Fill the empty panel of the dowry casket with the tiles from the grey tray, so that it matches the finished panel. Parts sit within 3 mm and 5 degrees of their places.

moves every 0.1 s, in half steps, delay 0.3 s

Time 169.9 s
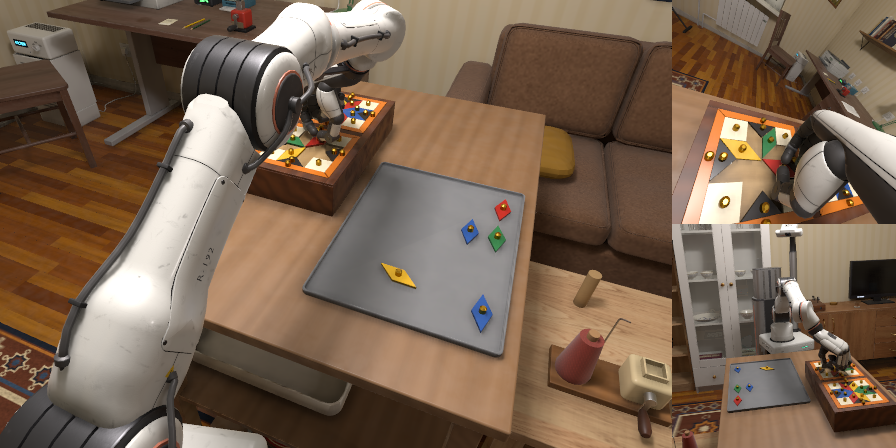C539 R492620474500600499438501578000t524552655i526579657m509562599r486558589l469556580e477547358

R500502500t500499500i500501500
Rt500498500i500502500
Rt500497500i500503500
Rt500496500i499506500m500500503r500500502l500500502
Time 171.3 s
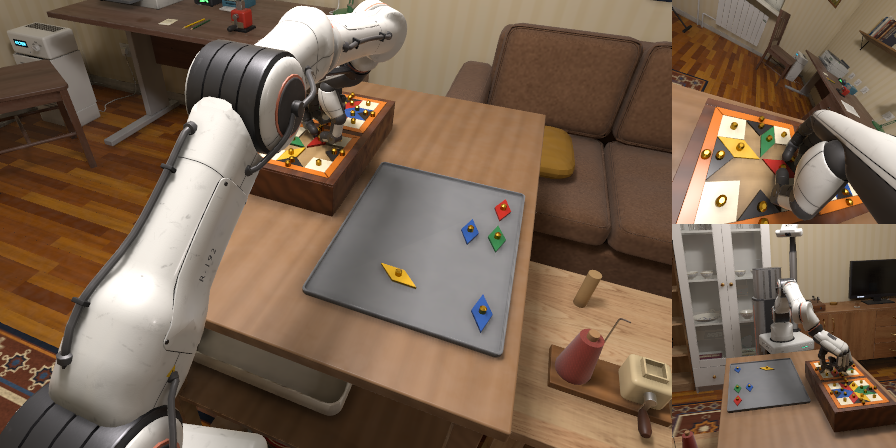C539 R493620475500600499438501578004t524548655i525586657m509561605r486557593l470556584e477548358

R543474464
R564484449
R576496439
R582502436
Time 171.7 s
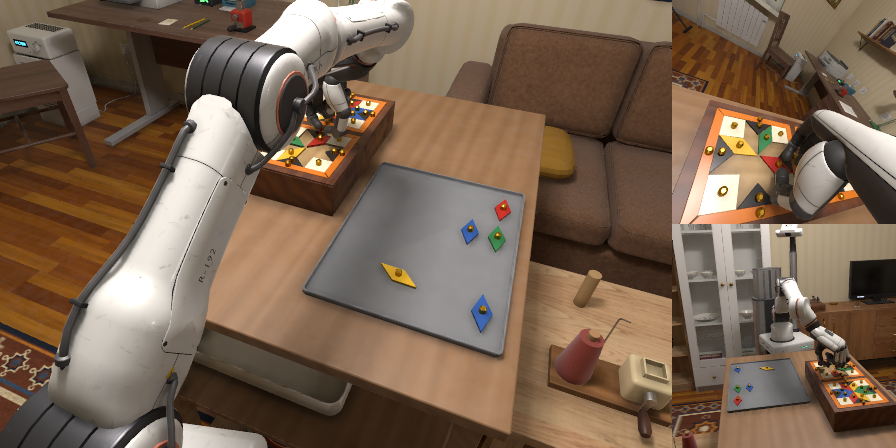C539 R497615472500600500438501578004t524548655i525586657m508561605r486557593l470556584e478546357

R579508436
R579512436
R581516435497498500500
R581516438i501500500
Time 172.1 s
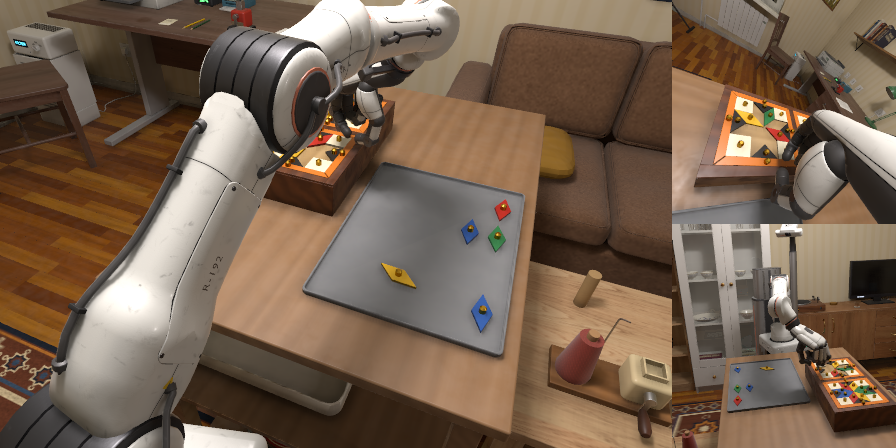C539 R513614460500600500438500578004t524548655i525586657m508561605r486557593l470556584e483542351

R581520438
R579520436500500500500
R578522437
R578524437i499500500
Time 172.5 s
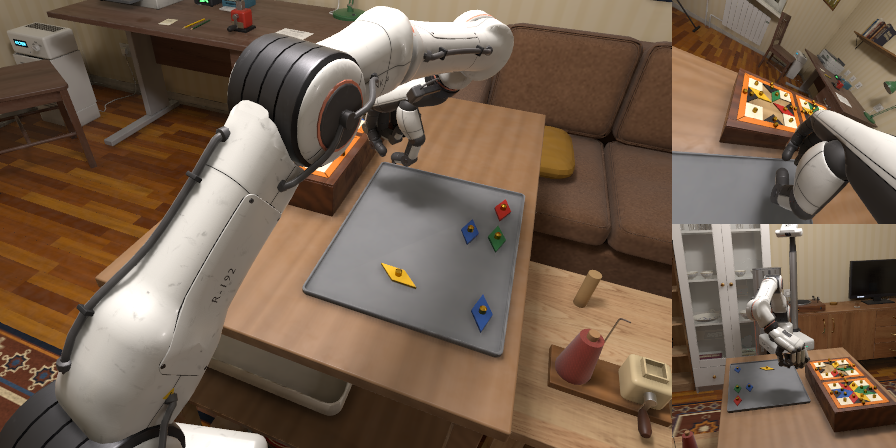C539 R531617447500600500437500578004t524548655i526586657m508561605r486557593l470556584e491542346

R576528439
R576530439499498498500
R573532441
R564534449
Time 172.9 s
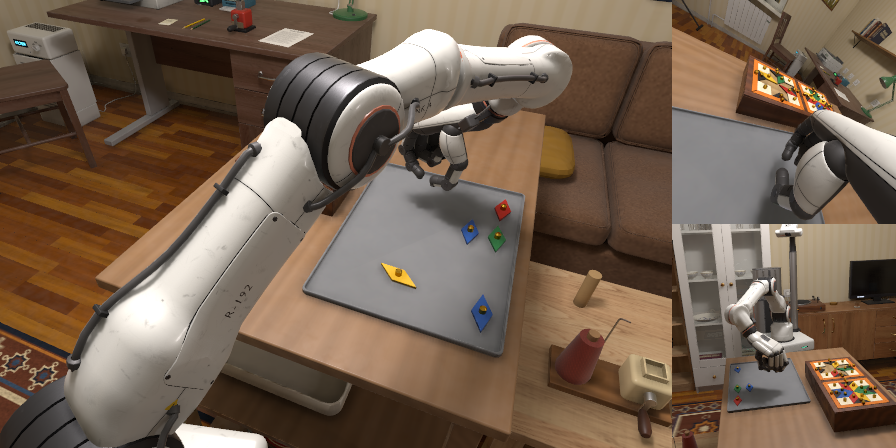C539 R549622434500600501437499578005t524548655i526586657m508561605r486557593l470556584e499545341

R551534458
R532534473
R516528484
R505520493
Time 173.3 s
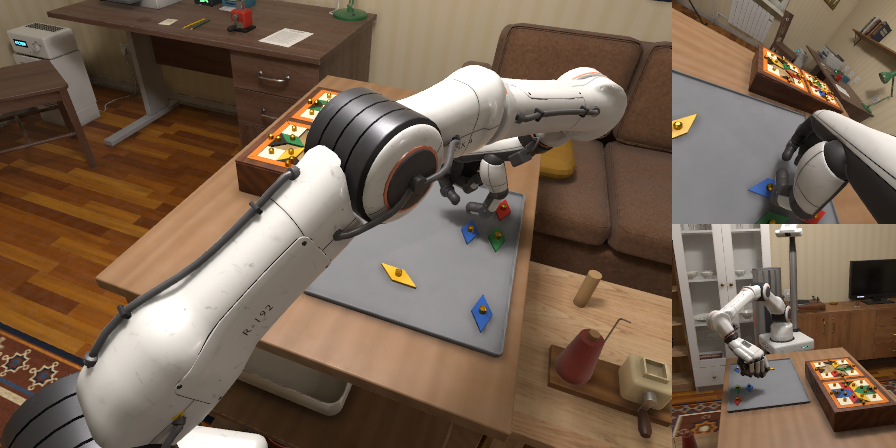C539 R565629422500600501436499577005t524548655i525586657m508561605r486557593l470556584e508552338

R500510497
R497504500
hold
hold
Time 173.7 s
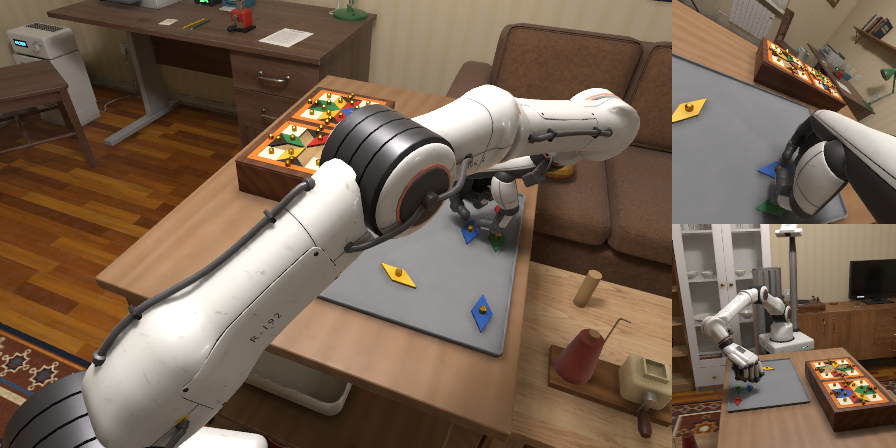C539 R568634419500600500436500577005t524548655i525586657m508561605r486557593l470556584e511555337

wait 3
R497500500
hold
R496500498
hold
hold
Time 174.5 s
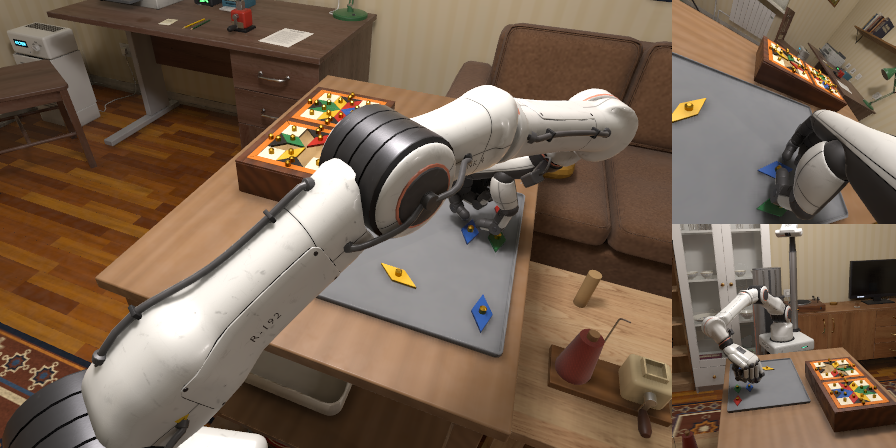C539 R568634420500600500436500577005t524548655i525586657m508561605r486557593l470556584e511555337

R499506498
R499512498
R497514497
R496514498t500503500i500497500
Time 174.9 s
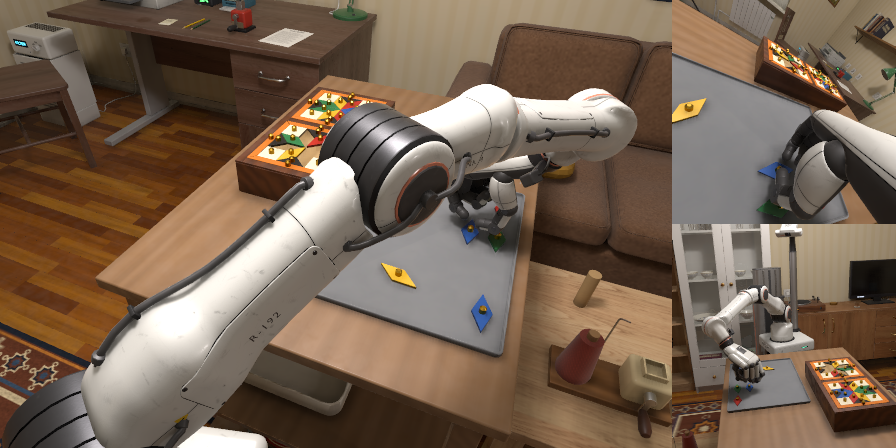C539 R568634420500600500436500577005t524548655i525586657m508561605r486557593l470556584e511555337

R497510500t500505500i500494500
R497506500t500505500
R499502498t500504499i500494499
Rt500503499i501494499
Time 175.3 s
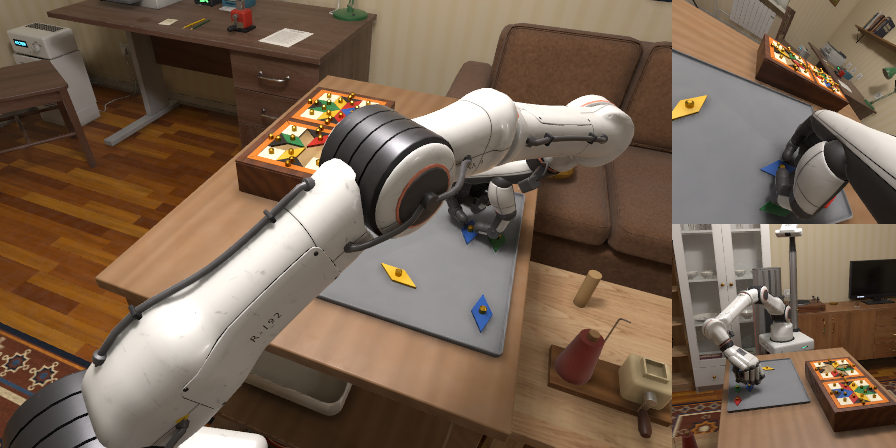C539 R568637419500600500436500577004t524548655i525585657m508561605r486557593l470556584e511556338

Rt500503500i501494500
Rt500500499i501498498m500501499r500500499
Rm500501498r500500497l500500498
Ri500499498m500501497l500500497
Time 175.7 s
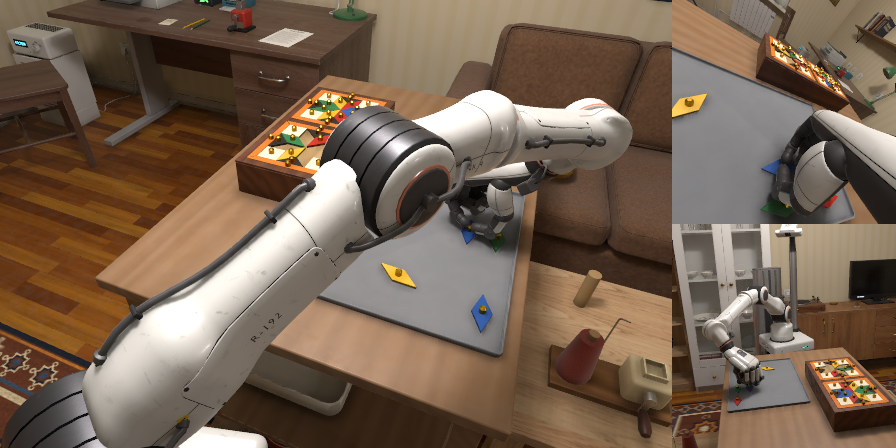C539 R568638419500600500436500577000t524553655i526580657m509561605r486557593l470556584e511556338

R499498498t501501499m500500497r500500497
R497488500
R497474500
R491456502
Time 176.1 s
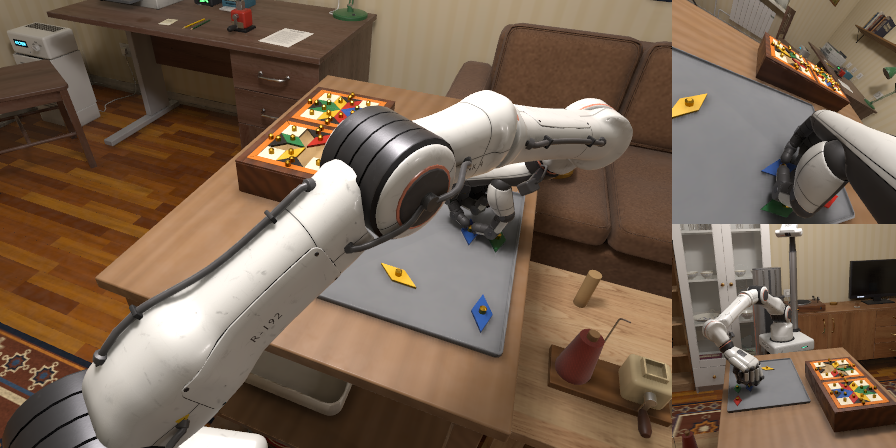C539 R568638419500600500436500577000t524552655i526579656m509562603r486557591l469556582e511556338

R487444506
R470438517500508500500
R453438529500516500500
R440444537500526500500
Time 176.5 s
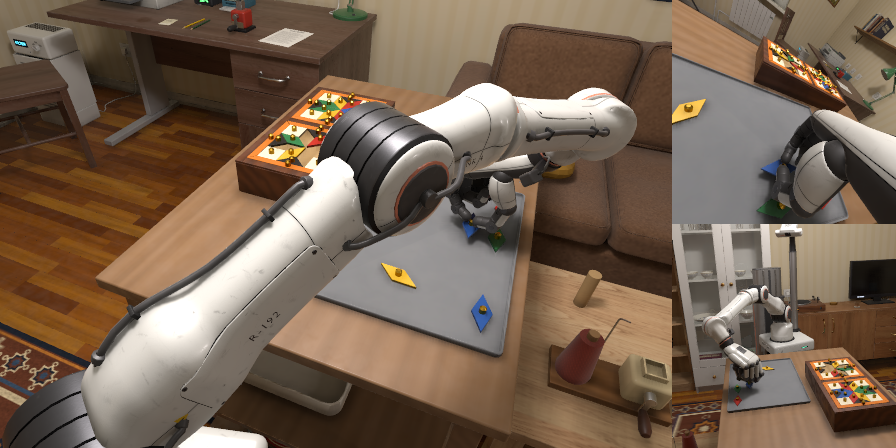C539 R568632420500600500437500577000t525552654i526579656m509562601r486557590l469556581e510554337

R432456544500534500500
R429468546500536500500
R428474548502536499500
R426480549502538499500
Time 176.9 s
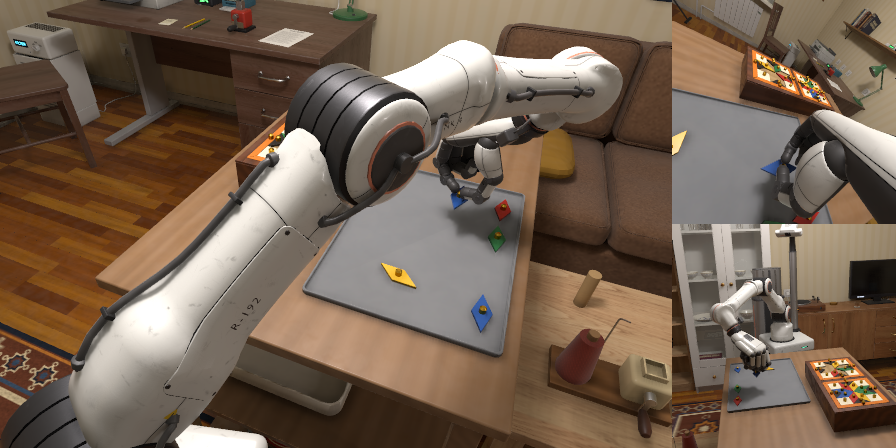C539 R559620426500600500446500584000t525552654i526579656m509562601r486557590l469556581e502544336

R423482549502538499500
R423488549502536499500
R422490550503536497500
R422492550503538497500
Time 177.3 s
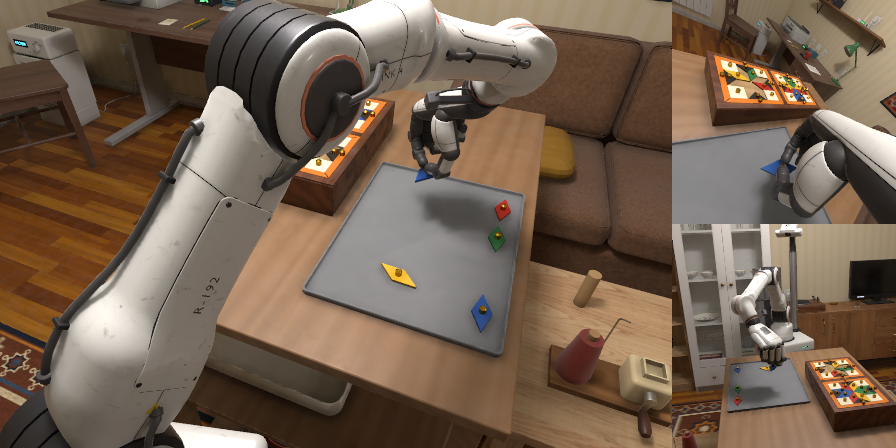C539 R543614436500600499471501596000t525552654i526579656m509562601r486557590l469556581e488532333

R422494550502538499500
R426498549502536499500
R426500549502534499500
R429502546502532499500
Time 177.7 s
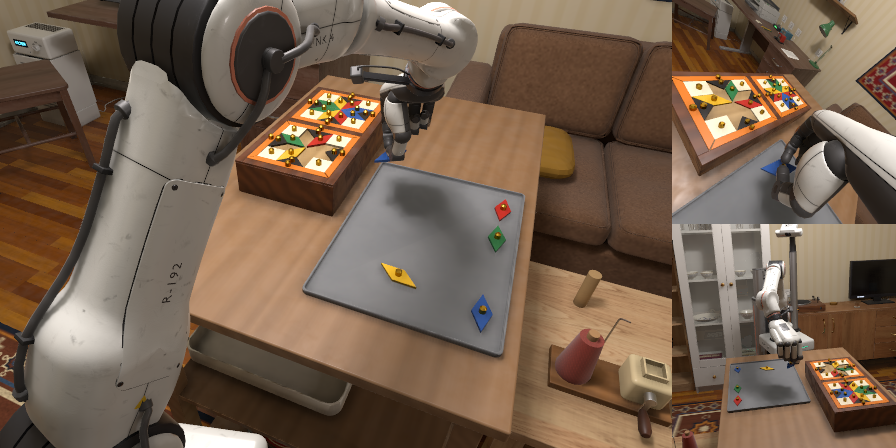C539 R527611447500600499499501600000t525552654i526579656m509562601r486557590l469556581e476525331

R429502546502532499500
R437506543502532499500
R441510539502532499500
R456514529502524499500
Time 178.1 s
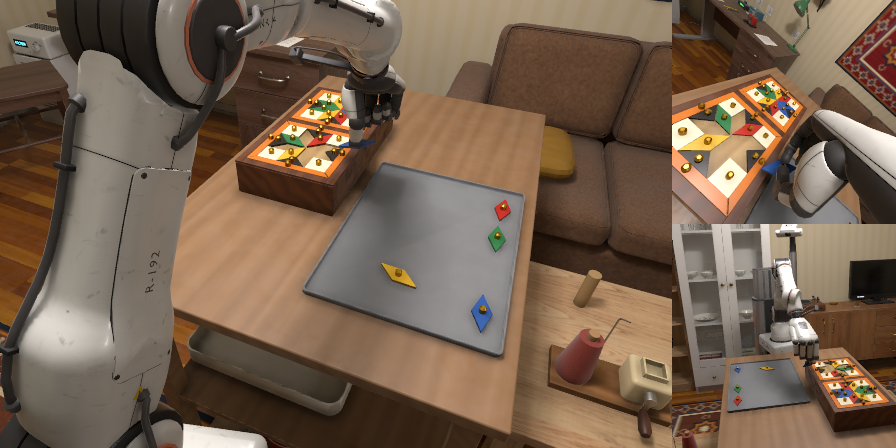C539 R511611457499600499525501597000t525552654i526579656m509562601r486557589l469556581e467523333

R469516519502518499500
R485514507
R494510502500504500500
hold
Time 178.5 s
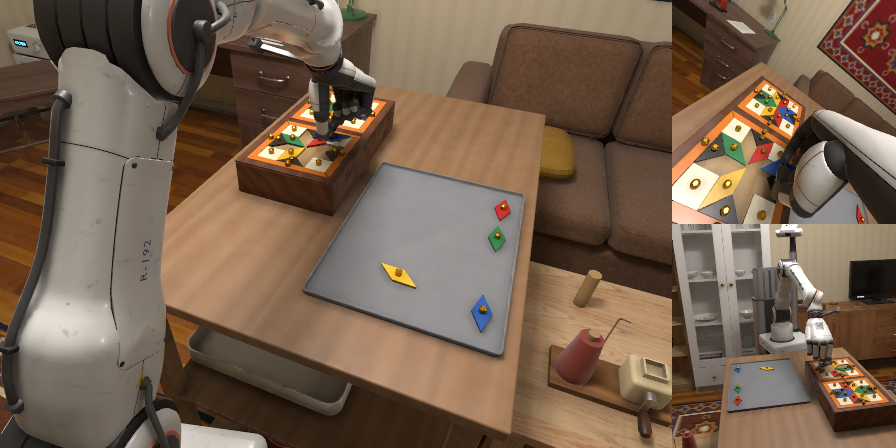C539 R499613465500600500546500589000t525552654i526579656m509562601r486557589l469556581e461524337

hold
hold
hold
R500502497
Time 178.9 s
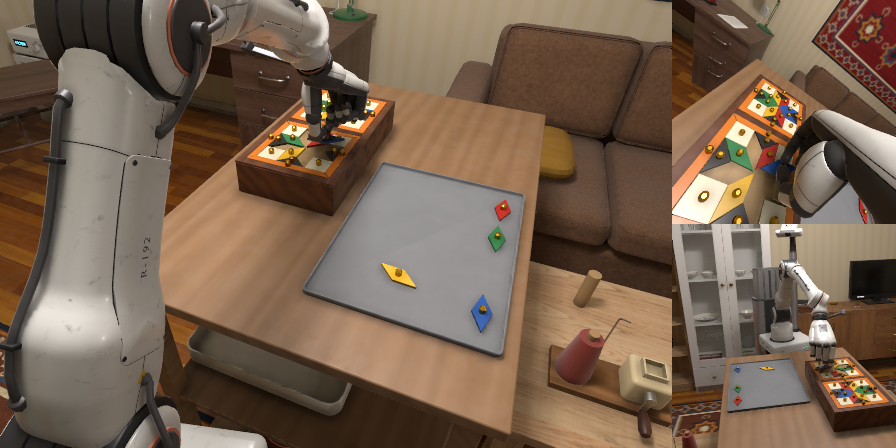C539 R497615467500600500551500586000t525552654i526579656m509562601r486557589l469556581e460525339

R502502496
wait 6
R500508500499500493500
R498514501498498486500
R496516501500498484500
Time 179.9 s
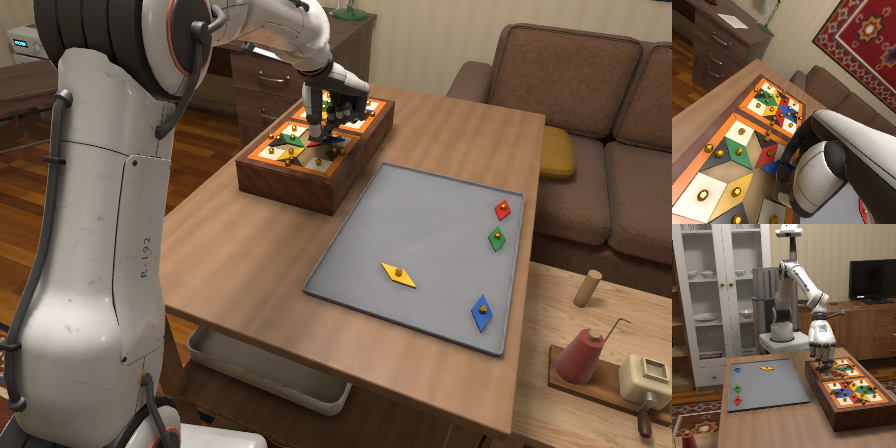C539 R497615466500600500550500586000t525552654i526579656m509562601r486557589l469556581e460525339

R496512501500500487500
R497510500
R499510498500500497500
R496506498
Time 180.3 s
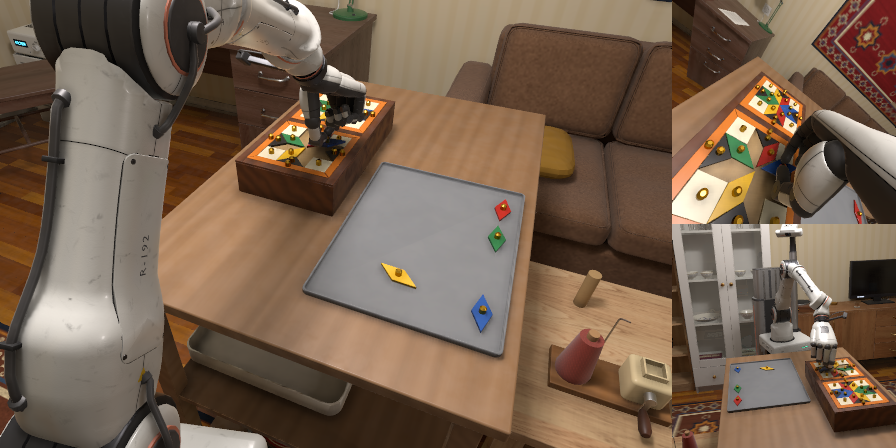C539 R497617467508600500550497587000t525552654i526579656m509562601r486557589l469556581e459525339

R493502498
R493500498
R495502497
R499504498501500507500
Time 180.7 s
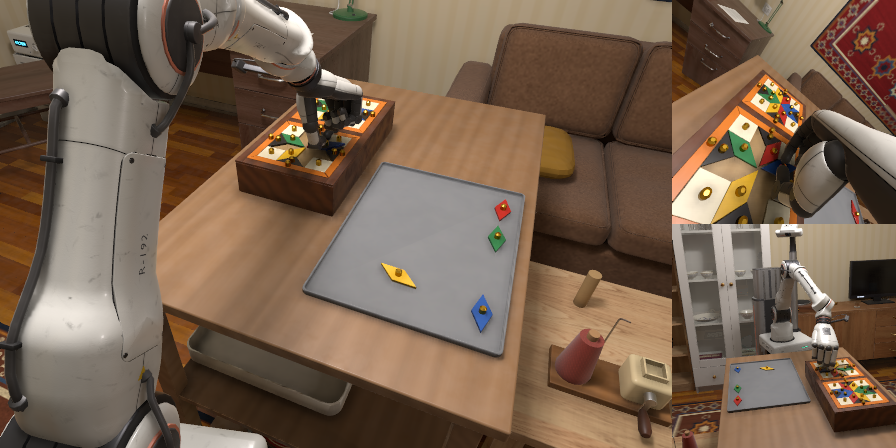C539 R497619467511599500550495587000t525552654i526579656m509562601r486557589l469556581e458526340

R503506497499500514500
R506508498499500517500
R506506498500500516500
R506502498502500509500
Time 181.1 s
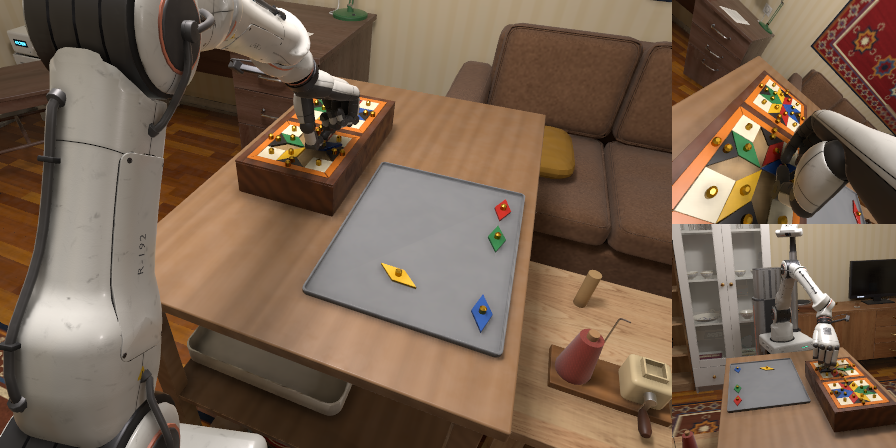C539 R495619467509600500550496587000t525552654i526579656m509562601r486557589l469556581e458525340

R506500498m500500499l501500499
R504500499501500502500t500501500i500499500l500500499
Rt500499500i500501500m500500501l500500501
Rt500498500i500502500m500500501l500500501
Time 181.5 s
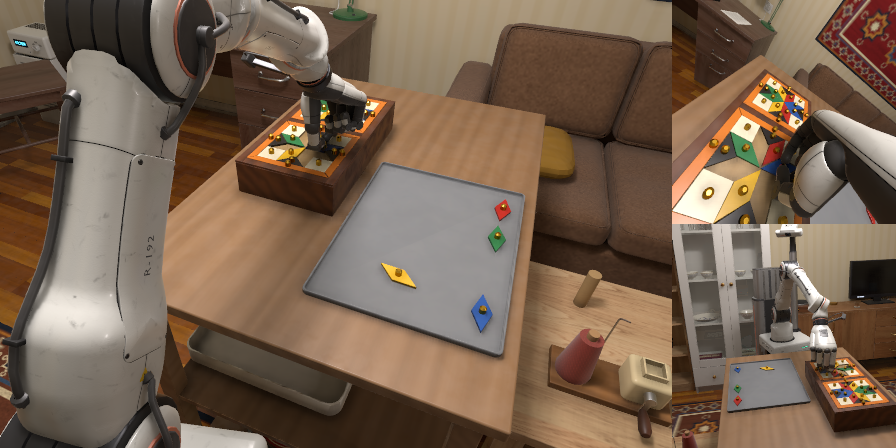C539 R496620467499600499550501587000t525552654i526579656m509562601r486557589l469556581e461526341

Rt500497500i500503500
Rt500497500i499505500m500500502r500500502l501500501
Rm500500503r500500503l501500502
Ri499503500m500500503r500500503
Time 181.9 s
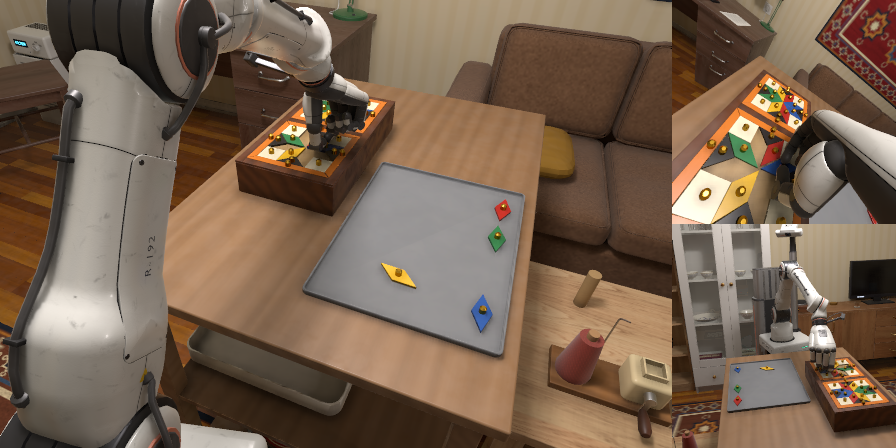C539 R497620467499600500550501587000t525551654i526580657m509562601r486557589l469556581e461526341

Rm500500502r500500502l500500502
hold
Rm500500501r500500501
hold
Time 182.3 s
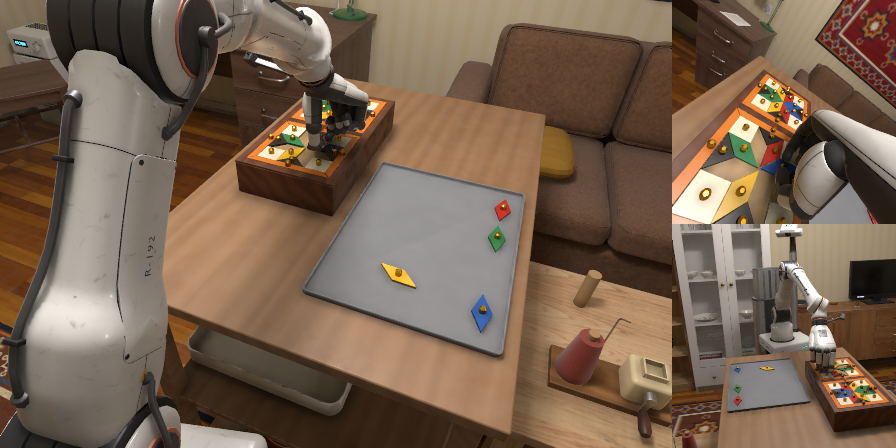C539 R497620467499600500550501587004t525548654i525585657m509562604r486557592l470556583e461526340

hold
R503488497
R509476495
R531470487500498500500
R556478479500496500500
R579488473500492500500
R595498467500490500500
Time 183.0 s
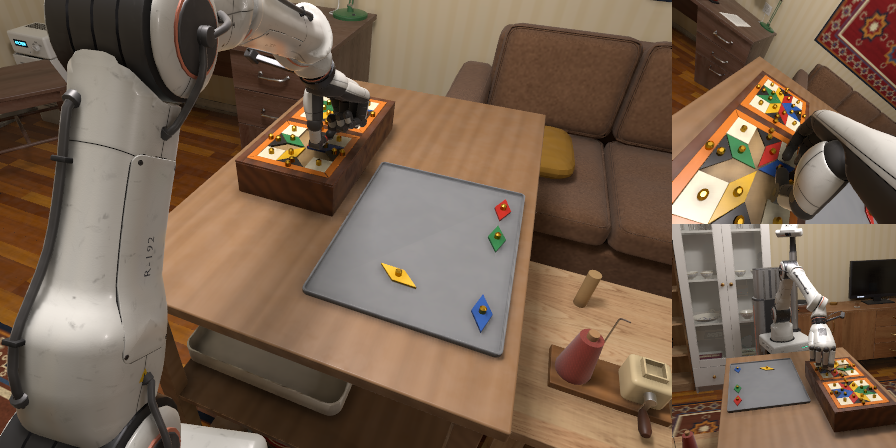C539 R497618467499600500550501587004t525548654i525586657m509562605r486557594l469556584e461526340

R601508465500490500500
R601512465500490500500
R598516465502490499500
R600518463502490499500
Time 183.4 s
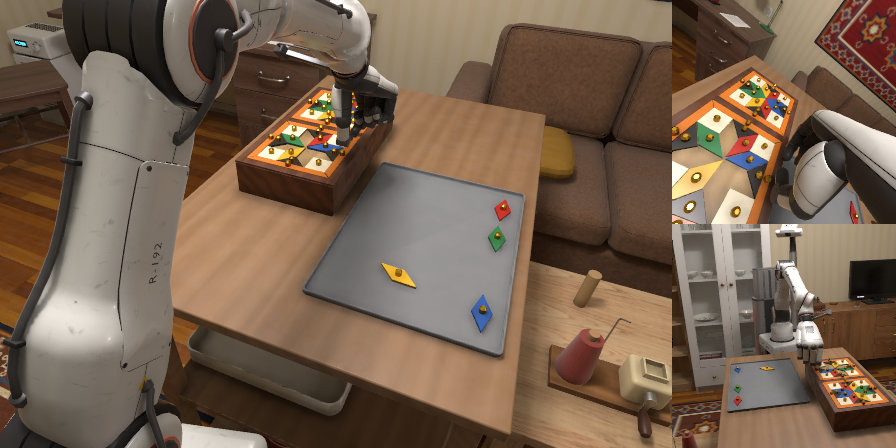C539 R513614462499600499545501589004t525548654i525586657m509562605r486557594l469556584e467526337

R597518466500490500500
R597520466500490500500
R597522466502490499500
R598524465502490499500
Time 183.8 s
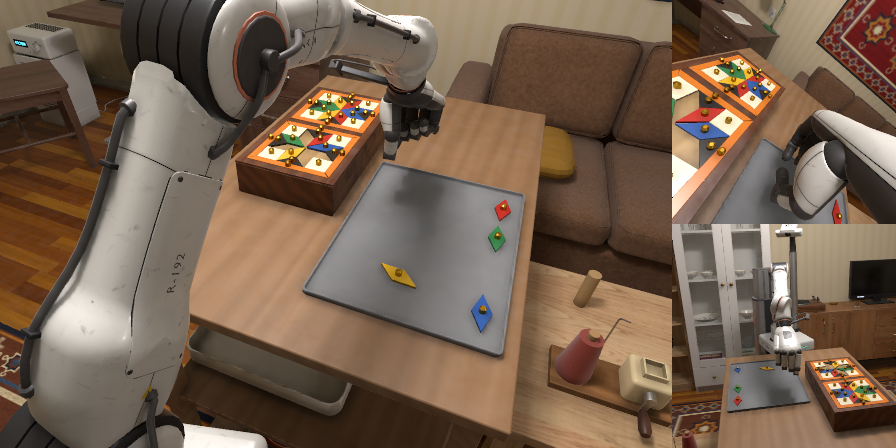C539 R535618455499600500537501593004t525548654i525586657m509562605r486557594l469556584e476528337

R597524466502490499500
R598526465502490499500
R595528464502490499500
R592530467500490500500
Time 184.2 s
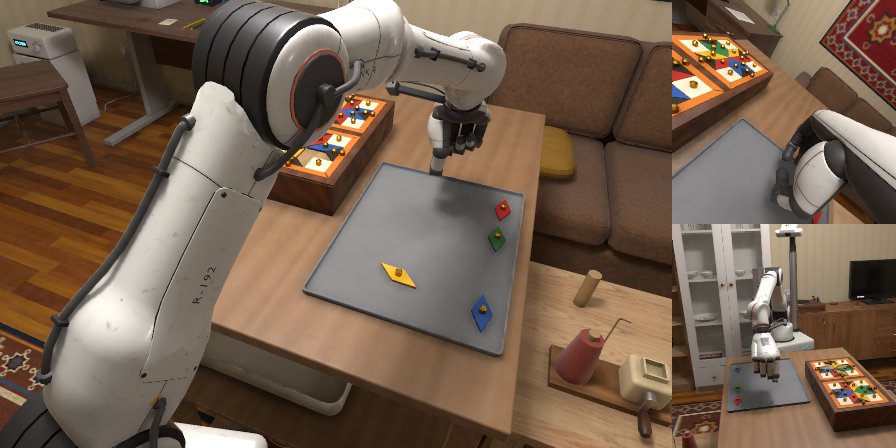C539 R557622448499600500530501595004t525548654i525586657m509562605r486557594l469556584e488535339

R581530472499490498500
R564528477500492497500
R547524481502494499500
R529520488
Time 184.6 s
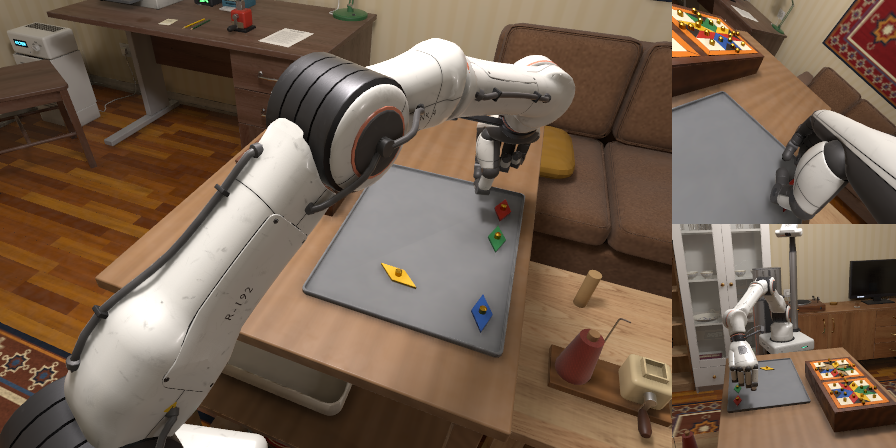C539 R578628441499600500522501598004t525548654i525586657m509562605r486557594l469556584e501547340

R513514494502498499500
R503508497
hold
hold
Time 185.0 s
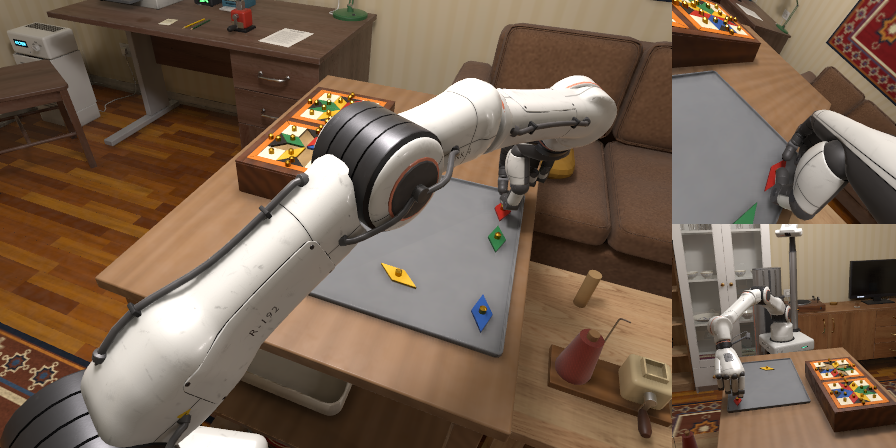C539 R590633438499600500517500599004t525548654i525586657m509562605r486557594l469556584e510557341

hold
hold
hold
R496500498
R494500500
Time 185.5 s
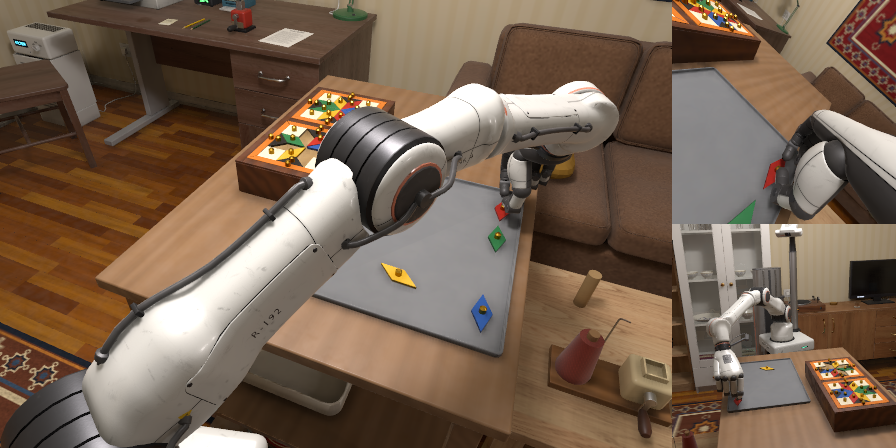C539 R590634438500600500516500599004t525548654i525586657m509562605r486557594l469556584e510557341

hold
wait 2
R499504498
R497510497
R497514497
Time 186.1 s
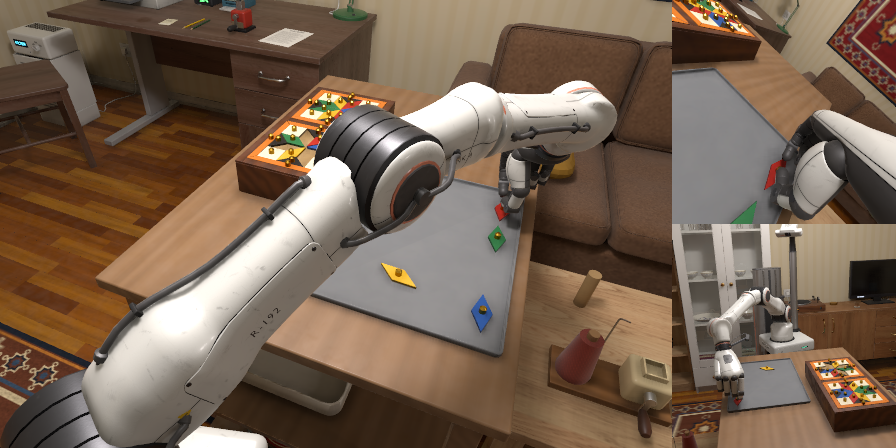C539 R590634438500600500516500599004t525548654i525586657m509562605r486557594l469556584e510557341

R499514498t500503500i500497500
R497510500t500505500i501495500
R496506498i501495500
Rt500503500i501495500
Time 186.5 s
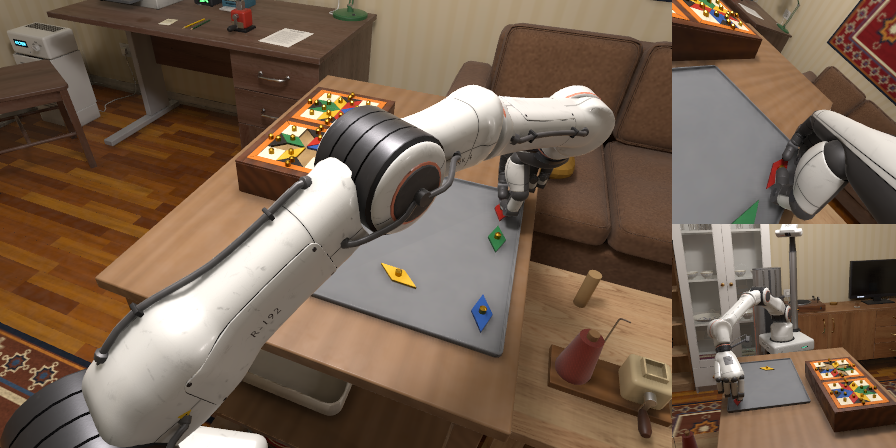C539 R590636438500600500516500599004t525548654i525585657m509562605r486557594l469556584e510557341

R499500498t500503500i500495500
Rt500499500i500499500
Rt500500499i500498498m500500499r500500499l501500499
Rm500500497r500500497l501500498
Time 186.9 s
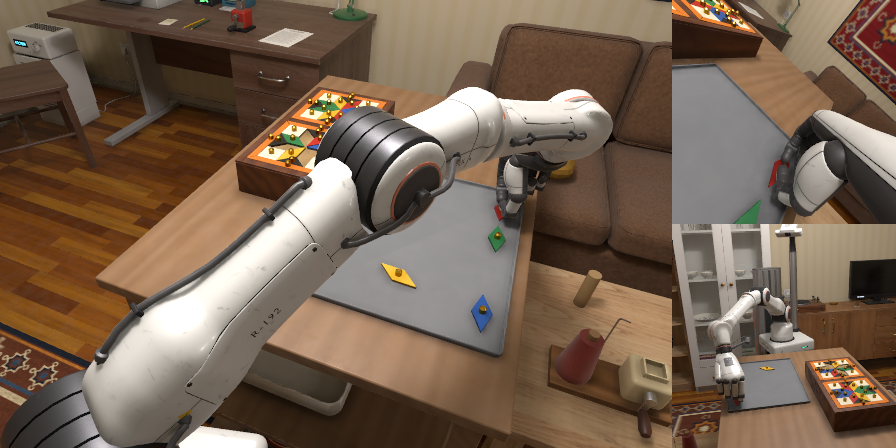C539 R590637438500600500516500599000t525553655i526580658m509562605r486557594l469556584e510557341

Rt500502499i500498499m500500496r500500496l501500497
R499498498
R496486498m500500498r500501498l500500498
R494472500
R483454501m500500499
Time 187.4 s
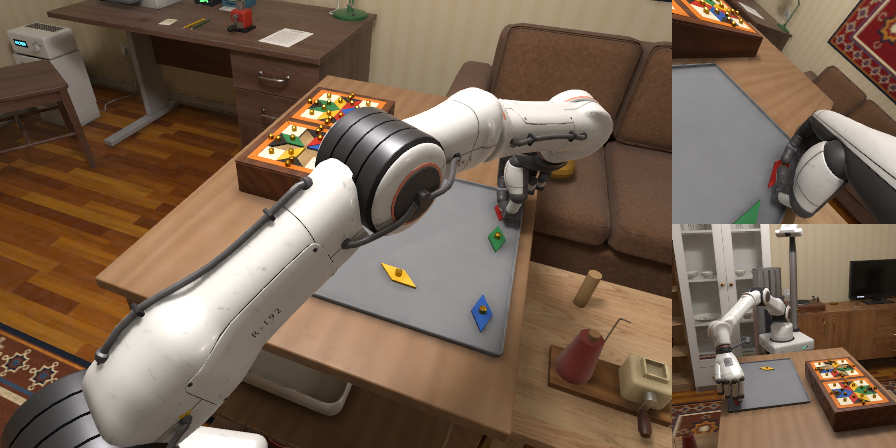C539 R590638438500600500516500599000t524552655i526579657m509562602r486557591l470556582e510558341

R465442505
R438438510499498498500
R416448515499494498500
R402458517500490500500
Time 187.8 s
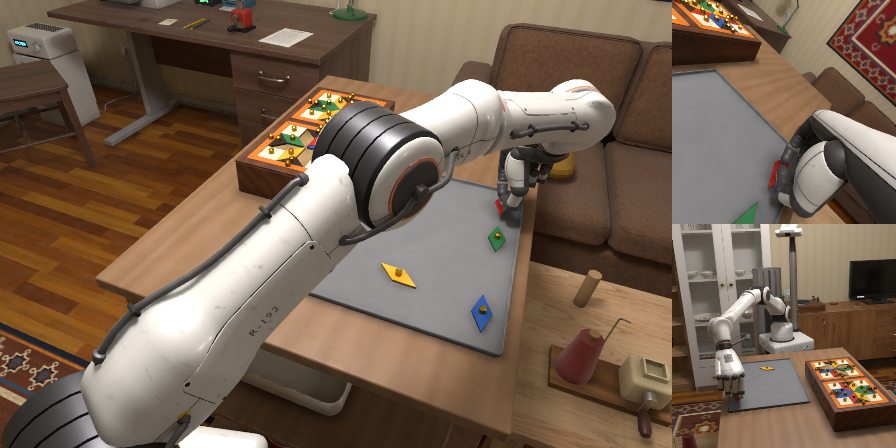C539 R588632438500600500516500599000t524552655i526579657m509562600r486558589l470556580e509555340

R399466517498488501500
R399474517498486501500
R396478519498486501500
R396482519500486503500
